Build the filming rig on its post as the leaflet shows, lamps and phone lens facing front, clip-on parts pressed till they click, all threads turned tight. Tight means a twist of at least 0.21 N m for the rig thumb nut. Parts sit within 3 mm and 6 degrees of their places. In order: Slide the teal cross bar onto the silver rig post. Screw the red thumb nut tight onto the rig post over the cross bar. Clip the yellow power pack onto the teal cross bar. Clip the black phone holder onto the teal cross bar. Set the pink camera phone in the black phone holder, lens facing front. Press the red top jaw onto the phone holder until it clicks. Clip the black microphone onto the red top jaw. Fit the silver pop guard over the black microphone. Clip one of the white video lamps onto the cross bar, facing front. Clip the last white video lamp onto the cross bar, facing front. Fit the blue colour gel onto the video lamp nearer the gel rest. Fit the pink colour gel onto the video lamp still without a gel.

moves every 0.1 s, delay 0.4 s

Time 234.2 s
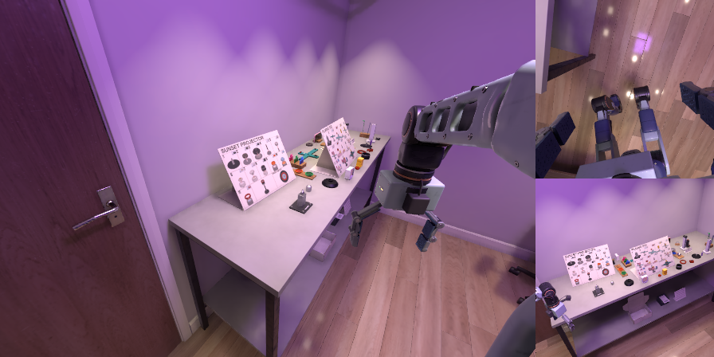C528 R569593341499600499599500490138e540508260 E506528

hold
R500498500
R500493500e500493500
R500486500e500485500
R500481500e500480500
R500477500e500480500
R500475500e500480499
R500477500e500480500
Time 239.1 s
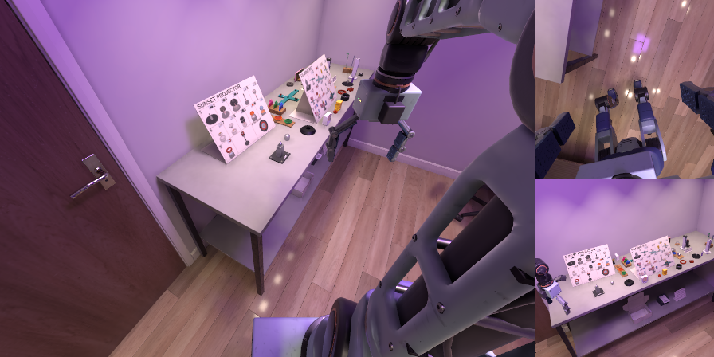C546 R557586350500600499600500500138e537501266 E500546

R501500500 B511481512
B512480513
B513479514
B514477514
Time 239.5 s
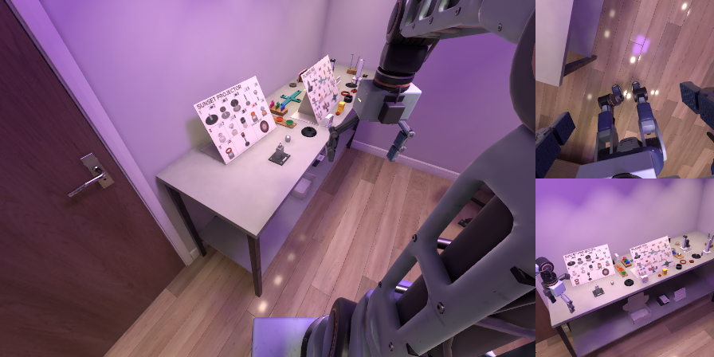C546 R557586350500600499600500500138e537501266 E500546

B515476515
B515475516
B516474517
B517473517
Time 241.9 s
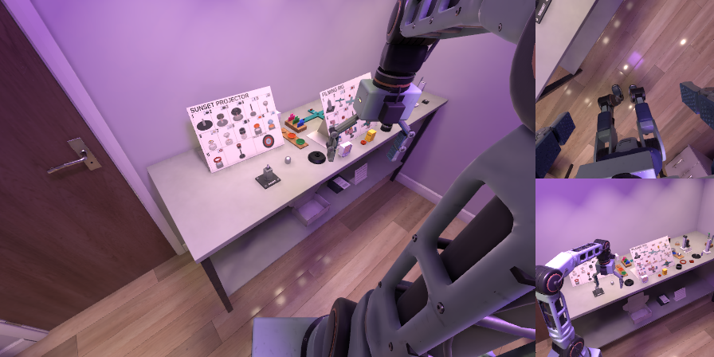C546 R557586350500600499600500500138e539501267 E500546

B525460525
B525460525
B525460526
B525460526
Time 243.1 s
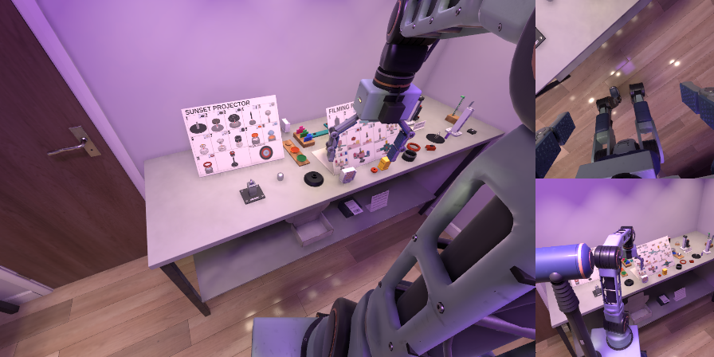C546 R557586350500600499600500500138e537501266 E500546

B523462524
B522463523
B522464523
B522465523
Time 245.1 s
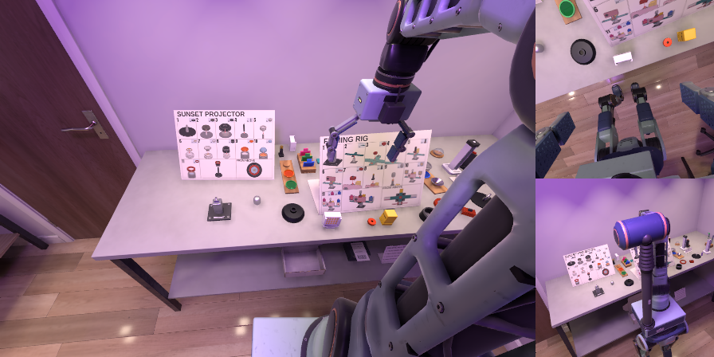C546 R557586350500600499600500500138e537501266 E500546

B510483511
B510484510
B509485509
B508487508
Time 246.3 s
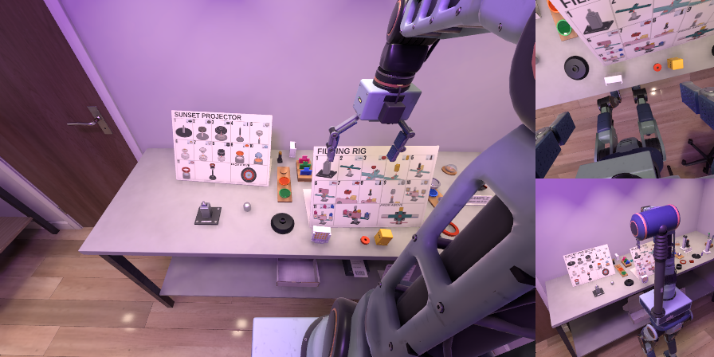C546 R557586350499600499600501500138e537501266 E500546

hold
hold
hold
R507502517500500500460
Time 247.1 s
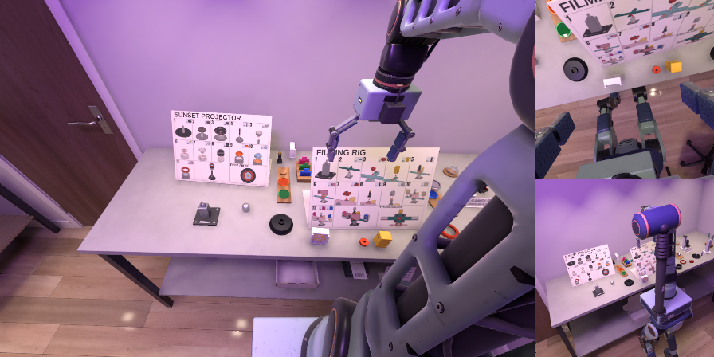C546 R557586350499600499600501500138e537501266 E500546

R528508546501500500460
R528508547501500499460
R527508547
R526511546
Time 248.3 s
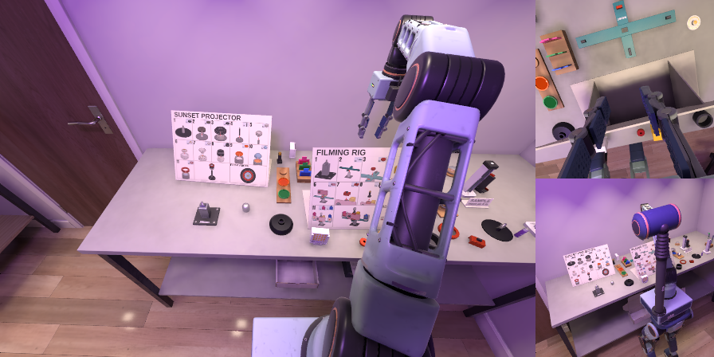C546 R587603405499600498600501499046e560534322 E500546

R509551515
R505550510501501499500
R502549505
R501544503
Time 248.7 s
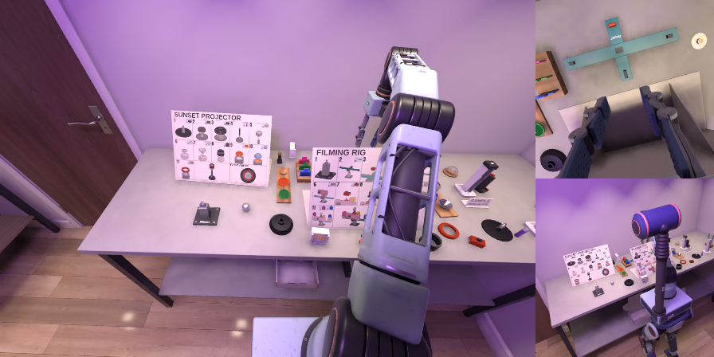C546 R593622416499600499600501498046e565553333 E500546

R501536501
R500528501
R500521500
R500512500
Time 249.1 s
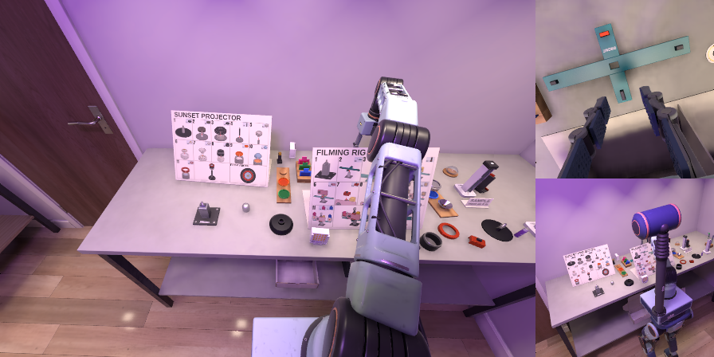C546 R596645420500600499600500497046e566567338 E500546

hold
hold
hold
R494508501
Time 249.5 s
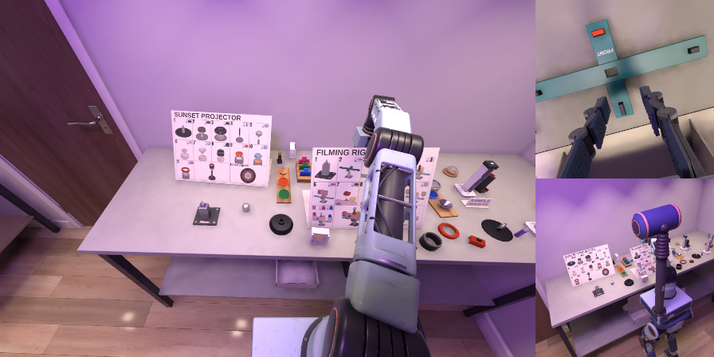C546 R596658420500600500600500497046e567572339 E500546

R489516502
R491519502500499500500
R497517501
R500513500
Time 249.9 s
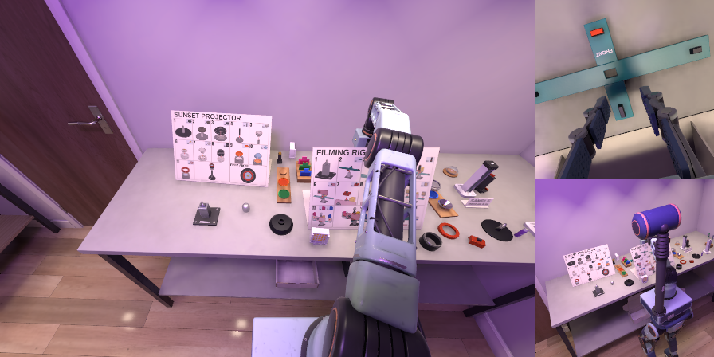C546 R596659420500600500600500497046e567572339 E500546

R500509500
R500505500
hold
hold
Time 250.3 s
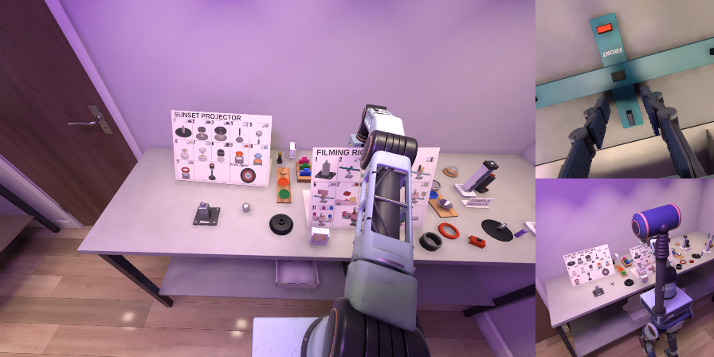C546 R593666421500600500600500498046e566575340 E500546

R500500500500500500460
R500500500500500500460
R500500500500500500460
R500500500500500500464
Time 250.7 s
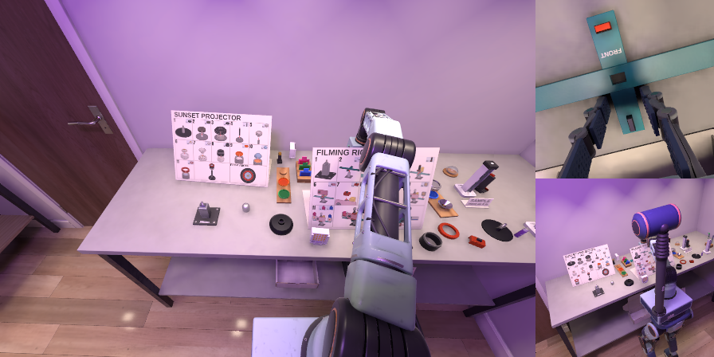C546 R593669421500600500600500498046e566576340 E500546

hold
hold
hold
hold
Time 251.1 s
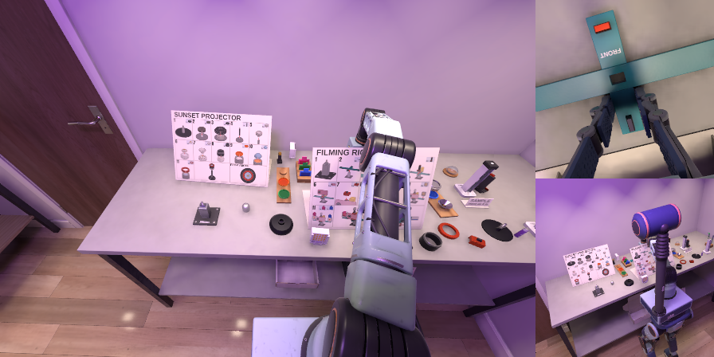C546 R593669421500600500600500498032e566576340 E500546

R500481500
R500461500
R501442501
R500436500500499500500
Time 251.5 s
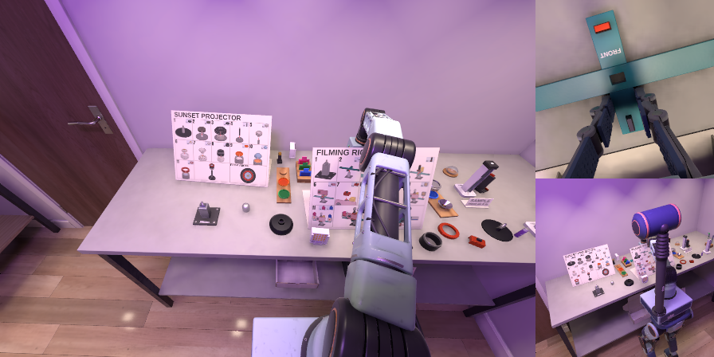C546 R593669421500600500600500498031e566576340 E500546

R499431499500496500500
R495433496500491500500
R486434494500483500500
R477437492500476500500
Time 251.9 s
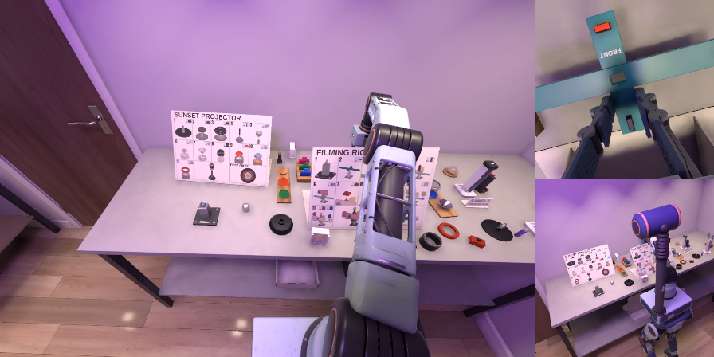C546 R593651421500600500600500498031e565569339 E500546

R471441491500473500500
R468443489500472500500
R463448486500470500500
R455456484500469500500
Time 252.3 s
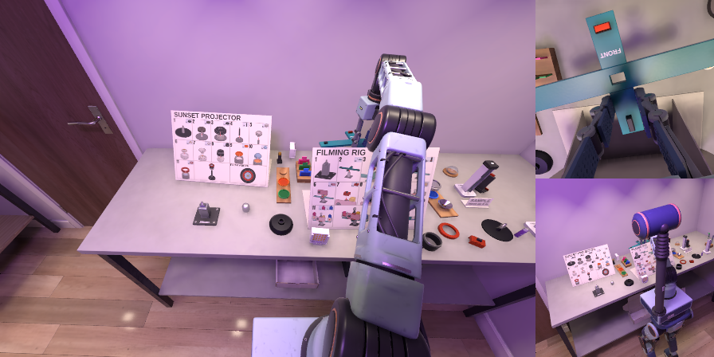C546 R588622419500600500598500518031e563558336 E500546

R446470481500467500500
R441484479500467500500
R437493477500466501500
R436496476500465501500
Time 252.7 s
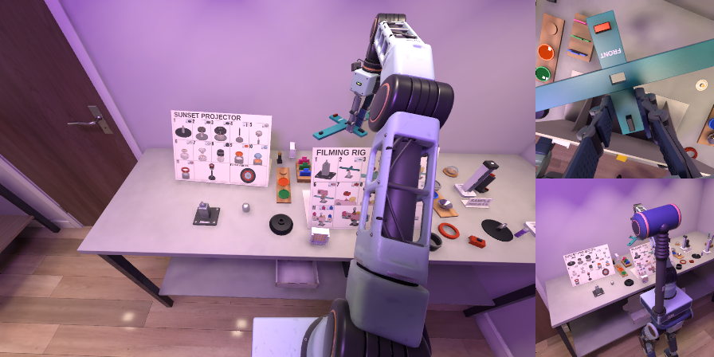C546 R573599413500600500580500559031e556542329 E500546

R438498477500465500500
R437499477499465501500
R438503477499465501500
R438508477500464501500
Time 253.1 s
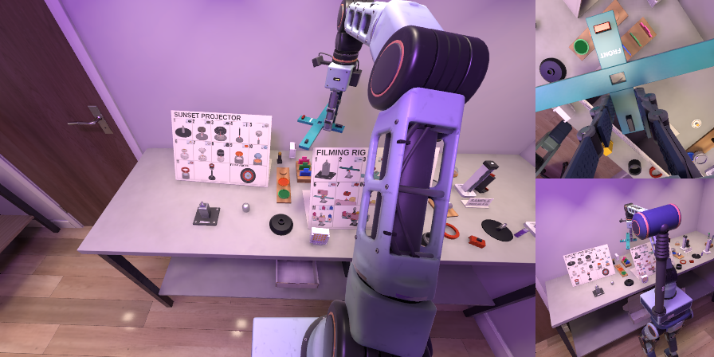C546 R547593404501600500540500592031e547525317 E500546

R439515477500464501500e491495493
R441520478499465500500
R444525480499466501500
R445529480500467501500
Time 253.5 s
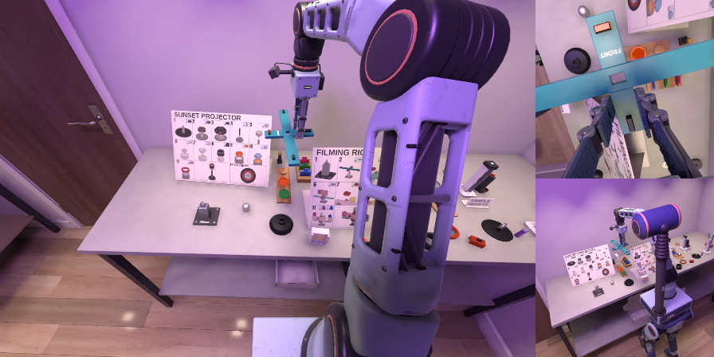C546 R520594393501600500486500599031e540517308 E500546

R444531479500467501500
R444531480500468501500
R447530481499471501500
R448530480499472501500
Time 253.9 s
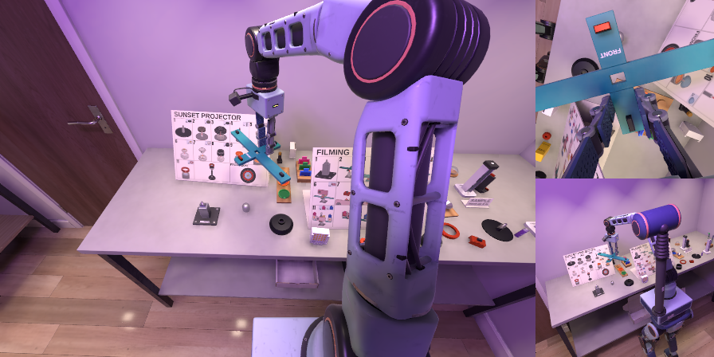C546 R495604384501600500437501578031e535516307 E500546

R453528482500475501500
R459527484500479501500
R468527488500483501500
R477527492500487501500
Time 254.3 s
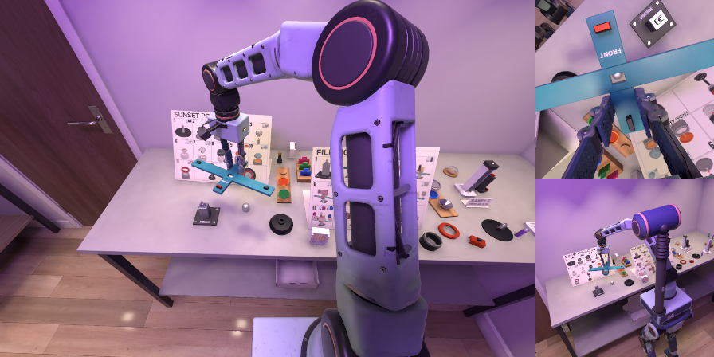C546 R471619375501600500408501540031e528520312 E500546

R489523496499491501500
R497519498499494500500
R500511500
hold
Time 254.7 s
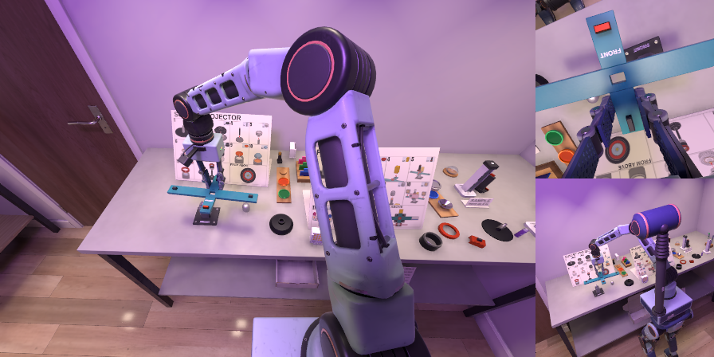C546 R455632368501600501401501510031e520526318 E500546

hold
hold
R487504507
R474510514499499501500
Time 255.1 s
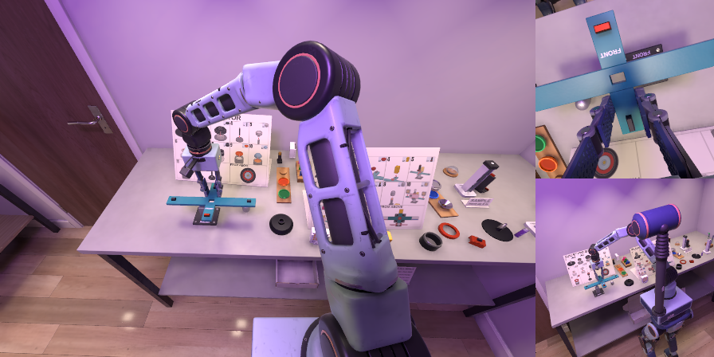C546 R453639368501600500400501503031e517530321 E500546

R472514514
R480514511
R490513506500500501500
R497513502
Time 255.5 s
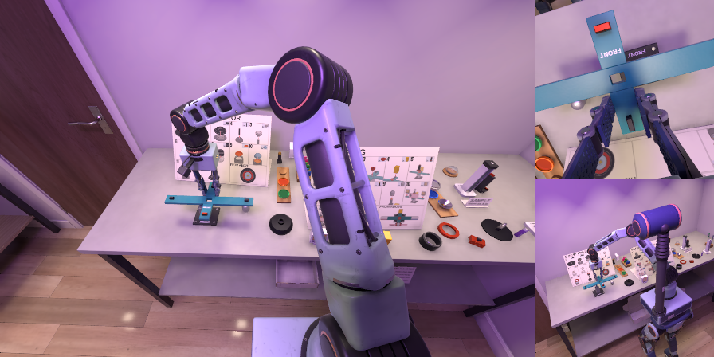C546 R448640370500600500400500503031e515532323 E500546

R500509500
R500505499
R501504499
R501503500
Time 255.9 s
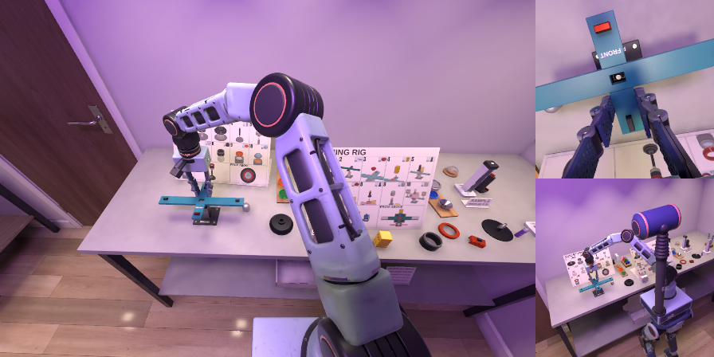C546 R441647374500600499400500502031e508542328 E500546

R500501500
hold
hold
hold
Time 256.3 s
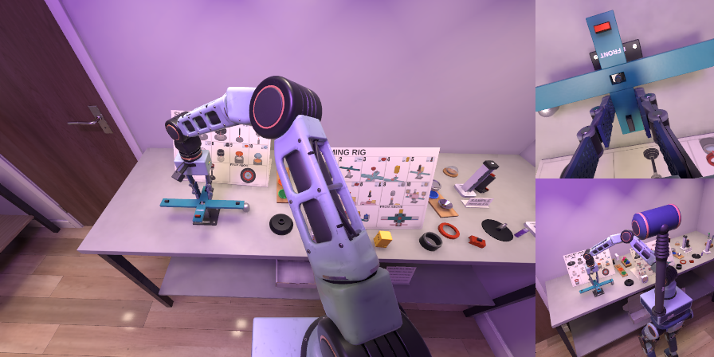C546 R441650373499600499400499502031e508543329 E500546

R500501500
R500504500
hold
hold
R501501500500500500515
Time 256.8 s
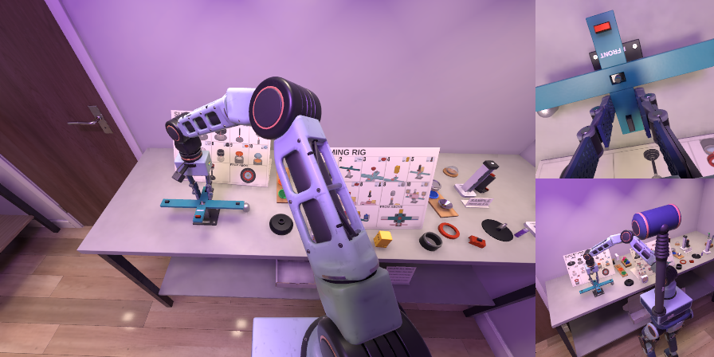C546 R441650374500600499400500502031e508543329 E500546

hold
hold
hold
R500497500
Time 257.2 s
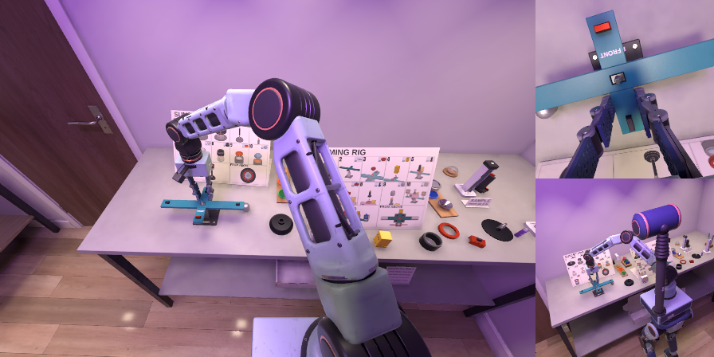C546 R441651374500600499400500502033e507544329 E500546

R500482499500502500500
R504465499500504500500
R517456495500509500500
R532457491500513500497
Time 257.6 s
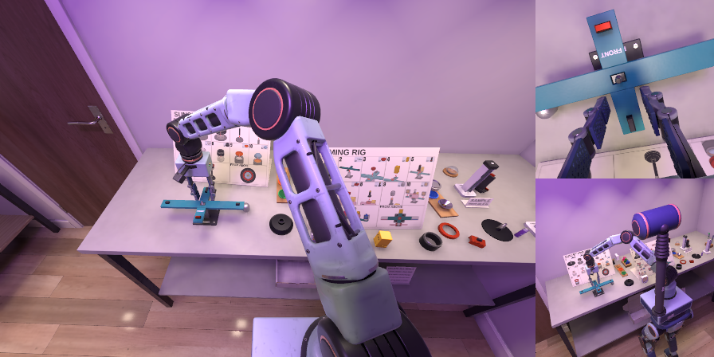C546 R441651374500600499400500502047e507544329 E500546

R547465488500517500500
R556475485499519499500
R560484484499520499500
R562488484499521499500
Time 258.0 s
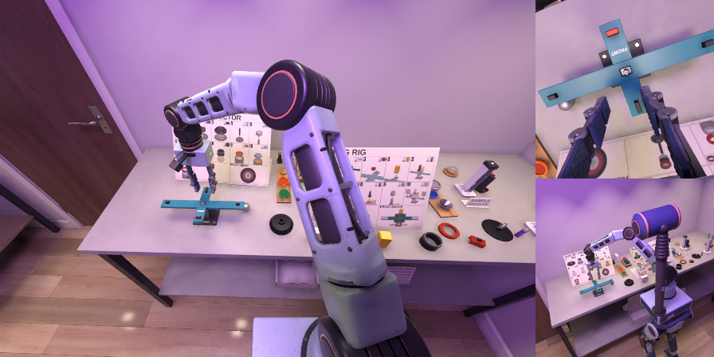C546 R447637372499600499401499512046e511537325 E500546

R563490483499522500500
R562491484499522500500
R562491485499522499500
R562491486498523499500
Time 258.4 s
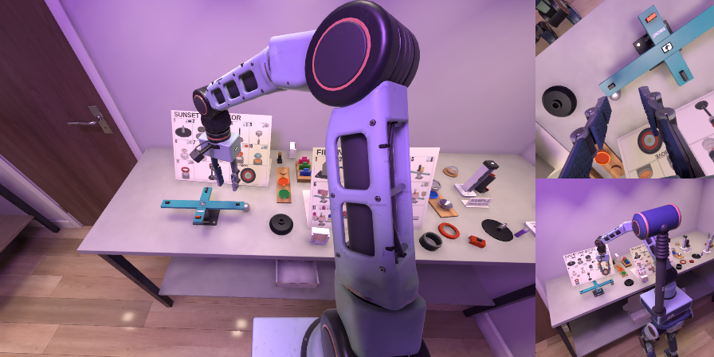C546 R471626366499600500408499540044e526520312 E500546

R563491494499525499500
R563491502499525499500
R565491507499524499500
R564492508499523499500
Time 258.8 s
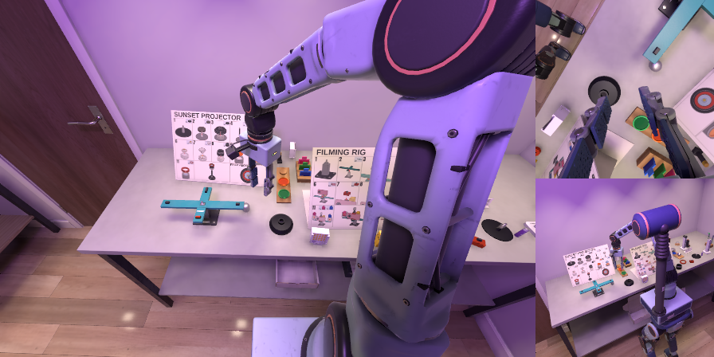C546 R498622359499600500427499568044e536509295 E500546

R564494505499522499500
R565498499500521499500
R562506491500519499500
R560513484500518499500
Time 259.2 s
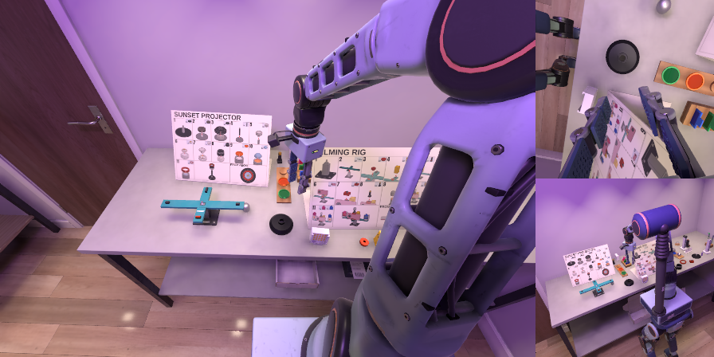C546 R526618361499600500457500590044e540505285 E500546

R557517478500518499500
R554518473500517499500
R549519466500516499500
R543523461500516499500
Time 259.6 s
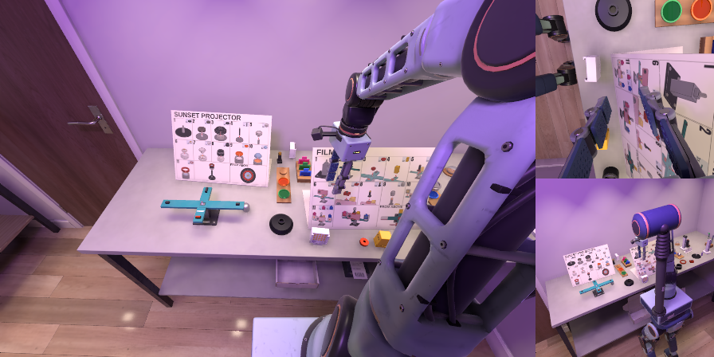C546 R554619359499600500487500599044e545505283 E500546

R531533466500515499500
R520544475500512499500
R509548488500507499500
R502547496
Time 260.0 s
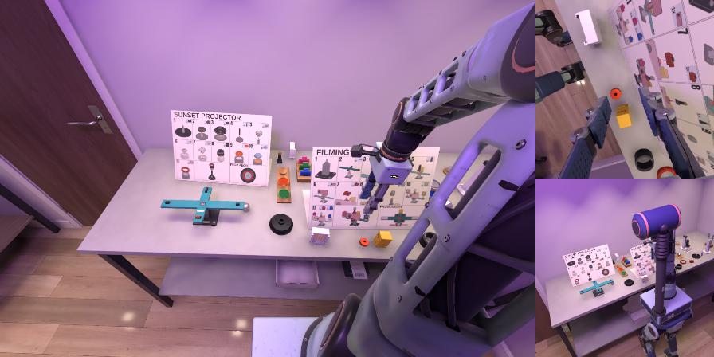C546 R576627346499600500513500599044e550505281 E500546

R499542500
R499535501
R500528500
R500520500
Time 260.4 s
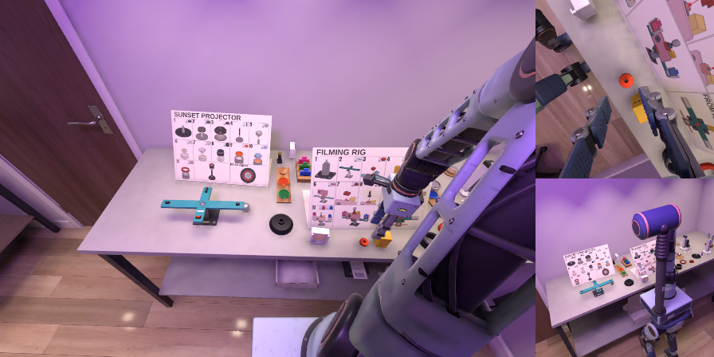C546 R584646337499600500528500596044e557508285 E500546

R500512500
hold
hold
hold
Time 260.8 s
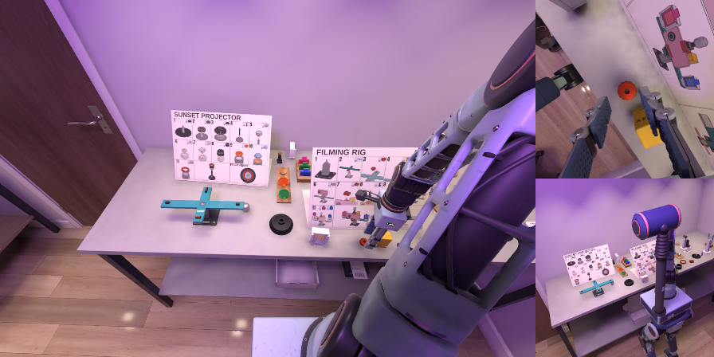C546 R584661337500600500528500596044e564515295 E500546

R499506503
R498513505
R499514503
R499510501
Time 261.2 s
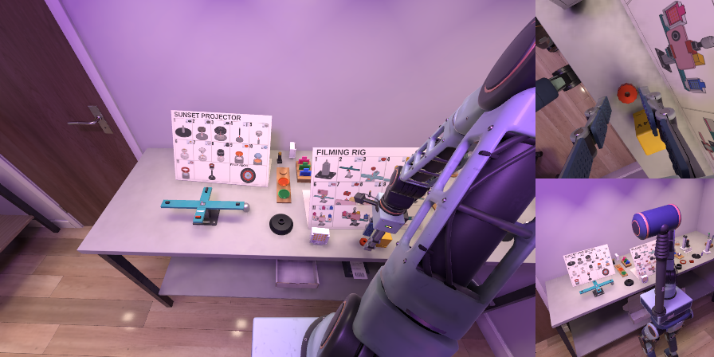C546 R584663337500600500528500596044e566516297 E500546

hold
R500501500
hold
R500500500500500500460
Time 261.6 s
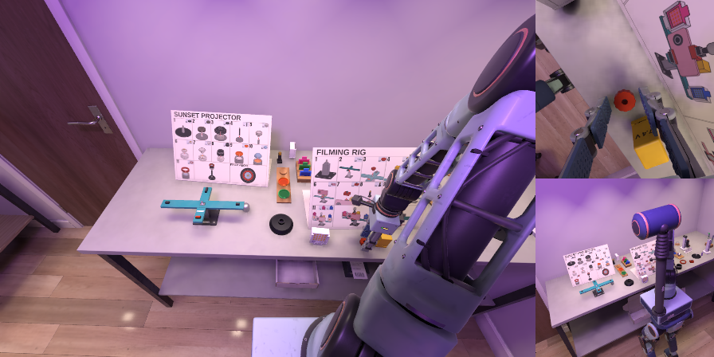C546 R584668338500600500528500596044e567520302 E500546

R500500500499500500460
R500500500500500500460
R500500500500500500465
hold
hold
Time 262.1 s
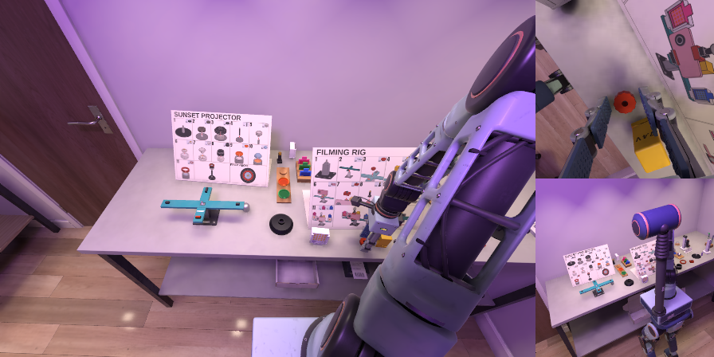C546 R584668338500600500528500596043e567520302 E500546

hold
hold
R500480500500497500500
R500460500500493500500
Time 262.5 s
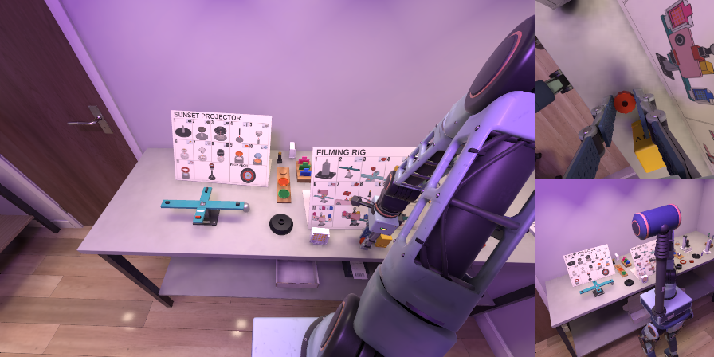C546 R584668338500600500528500596028e567520302 E500546

R500445499500488500500
R498439501500483500500
R487441509499478500500
R474448518499476500500
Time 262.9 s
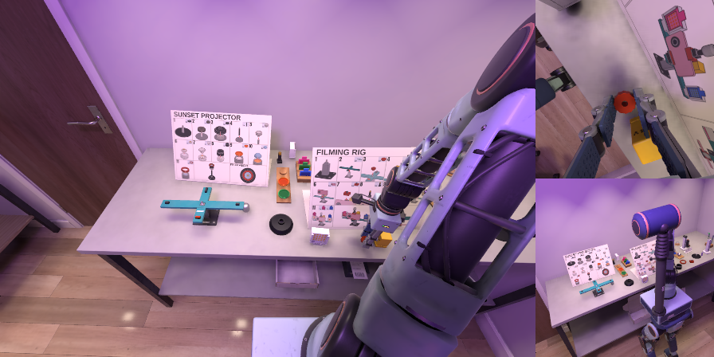C546 R584660338500600500523500597028e564515296 E500546

R459463528499475500500
R447479533499475501500
R439491530499474501500
R435497522500474501500
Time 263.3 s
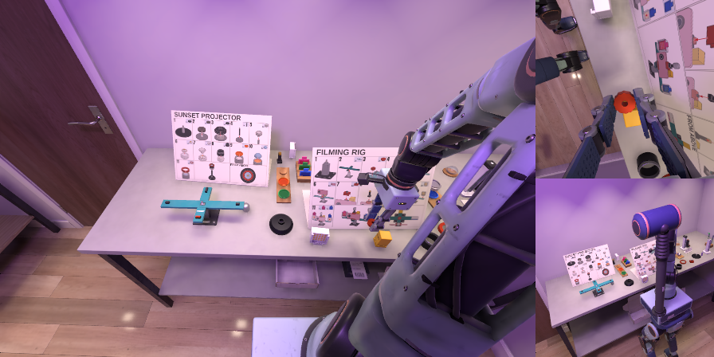C546 R580638341501600500498500600028e556507283 E500546

R433499514501474501500
R432500508501474501500
R431500502500473501500
R432500497500472501500
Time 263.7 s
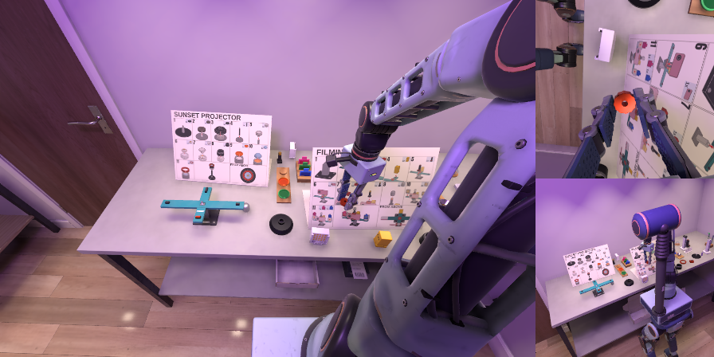C546 R556629353501600499460501592028e549506283 E500546

R433500494500471501500
R433500494500470501500
R433500499500470501500
R433500505500471501500
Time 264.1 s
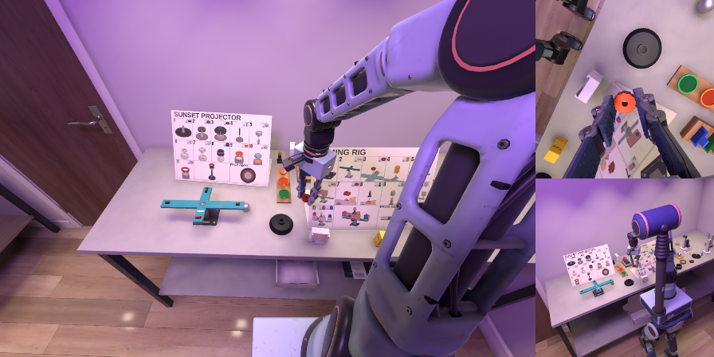C546 R527629355501600500427501568028e544506287 E500546

R433500510500473501500
R432500512500473501500
R434500512501474501500
R437501512501476501500
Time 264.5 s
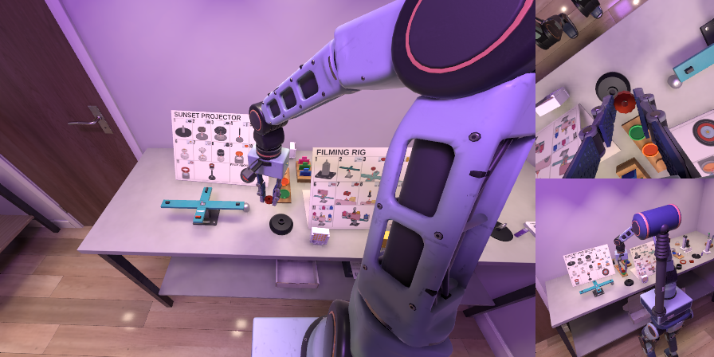C546 R498629354501600500404501529028e538508293 E500546

R441503511501479501500
R448506510501483501500
R457509508501486501500
R465512507500488501500
